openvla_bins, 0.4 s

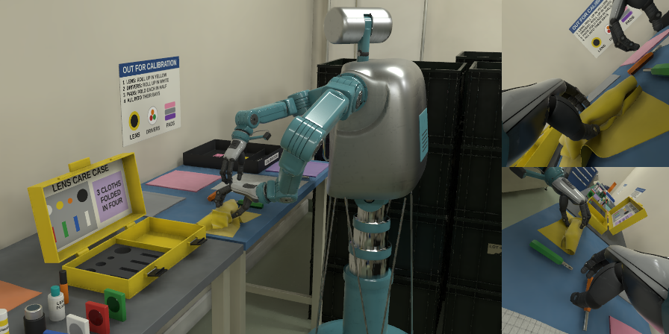R -58 42 2037, 0 97 26, -55 21 -81, 44, tips 15 18 124, 21 76 125, 4 76 125. L -74 132 1826, -55 71 43, 73 66 -15, 41, tips 15 -19 124, 21 -75 125, 4 -75 125. Base. Camera 1462, 1 -97 -26

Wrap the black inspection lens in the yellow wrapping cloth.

128 128 128 128 128 128 117 128 128 128 128 128 128 128 128 128 129 123 126 124 131 118 145 128 132 128 128 124 128 128 125 128 128 128 128
